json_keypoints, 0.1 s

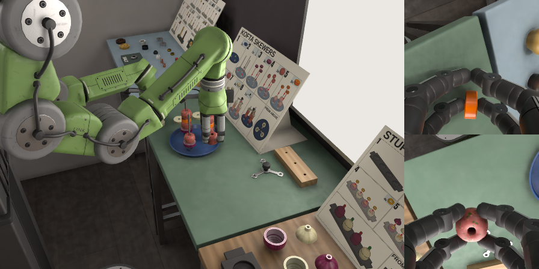R 437 -68 195, 0 0 -100, 34 94 0, 11, tips 18 -13 145, 18 13 145, -18 13 145, -18 -13 146. L 421 405 29, 26 51 -82, 37 73 57, 0, tips 19 5 146, 18 -8 146, -18 -13 147, -18 13 147. Base. Camera 85 -794 795, 33 73 -59, 91 -41 -1
{"right": {"points": [437.1, -68.7, 315.0, 431.6, -82.8, 195.0, 442.0, -54.1, 195.1], "thumb": [18.1, -13.4, 145.4], "index": [18.4, 13.1, 145.0], "middle": [-18.4, 13.3, 145.4], "ring": [-18.4, -12.9, 145.6]}, "left": {"points": [390.1, 343.5, 127.6, 424.7, 411.9, 34.6, 417.4, 397.2, 23.3], "thumb": [18.8, 5.1, 145.6], "index": [18.4, -8.0, 145.7], "middle": [-18.4, -13.5, 147.1], "ring": [-18.4, 12.6, 147.3]}, "base": [0.0, 0.0, 0.000]}

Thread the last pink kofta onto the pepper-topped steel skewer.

{"right": {"points": [437.1, -68.7, 315.1, 433.4, -77.8, 195.1, 440.2, -59.0, 195.1], "thumb": [18.2, -6.9, 142.7], "index": [19.4, 5.1, 142.0], "middle": [-17.4, 3.3, 141.4], "ring": [-17.4, -5.0, 142.3]}, "left": {"points": [390.6, 343.0, 125.9, 427.6, 416.2, 36.7, 415.4, 391.9, 17.8], "thumb": [18.8, 17.8, 146.6], "index": [18.4, -18.5, 146.7], "middle": [-18.4, -18.5, 146.1], "ring": [-18.4, 17.6, 146.3]}}
